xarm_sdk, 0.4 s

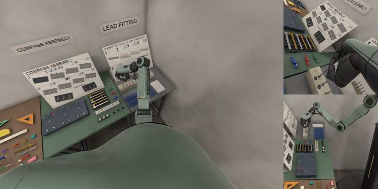R 600 313 911, -2 24 -97, 7 97 23, 0, tips 22 50 127, 26 62 129, 8 54 76, -13 52 68. Base. Head 14 56. Camera 96 16 1532, 54 14 -83, 25 -97 0
arm.set_servo_cartesian([600.3, 313.3, 910.9, 166.4, -1.8, 176.4])
arm.set_gripper_position(0)
arm.move_thumb(21.9, 50.3, 126.8)
arm.move_index(25.7, 62.1, 129.2)
arm.move_middle(8.4, 54.1, 75.9)
arm.move_ring(-13.3, 51.8, 67.7)
base.move(0.0, 0.0, 0.0)
head.move(14.3, 56.2)

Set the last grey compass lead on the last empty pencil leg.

arm.set_servo_cartesian([602.5, 311.8, 900.8, 166.9, -2.2, 176.3])
arm.move_thumb(26.2, 70.7, 113.3)
arm.move_index(30.1, 41.7, 114.7)
arm.move_middle(8.4, 53.3, 76.5)
arm.move_ring(-13.3, 51.9, 67.7)
